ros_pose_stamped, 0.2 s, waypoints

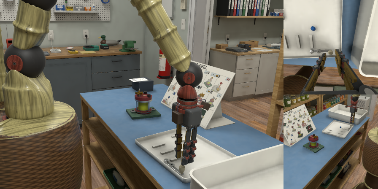R 434 -361 80, 0 1 -100, -2 -100 -1, 33. Camera -143 -969 553, 53 79 -30, 84 -55 2
pose: {position: {x: 0.4343, y: -0.3609, z: 0.0800}, orientation: {x: -1.000, y: 0.010, z: 0.000, w: 0.003}}
gripper: {position: 0.0333}

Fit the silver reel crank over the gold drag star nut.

pose: {position: {x: 0.4344, y: -0.3610, z: 0.0763}, orientation: {x: -1.000, y: 0.014, z: -0.001, w: -0.003}}
